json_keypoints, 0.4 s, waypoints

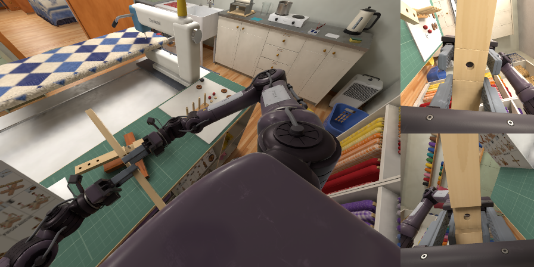R 412 -9 235, 0 100 0, 34 0 -94, 58. L 381 -6 223, 0 -100 1, -33 0 94, 39. Base. Head -44 54. Camera 108 -51 659, 42 -41 -81, -69 -72 0
{"right": {"points": [412.1, -128.8, 234.9, 398.4, -8.8, 271.2, 425.0, -8.8, 198.2]}, "left": {"points": [380.0, 114.3, 222.7, 370.8, -5.6, 251.4, 390.4, -5.8, 195.3]}, "base": [0.0, 0.0, 0.000], "head": [-0.764, 0.943]}

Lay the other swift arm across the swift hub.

{"right": {"points": [412.4, -142.9, 235.2, 399.0, -22.8, 271.3, 425.1, -23.1, 198.1]}, "left": {"points": [381.0, 113.8, 223.4, 378.2, -6.2, 232.9, 385.0, -6.2, 214.0]}, "base": [-0.1, -0.4, 0.000], "head": [-0.758, 0.943]}
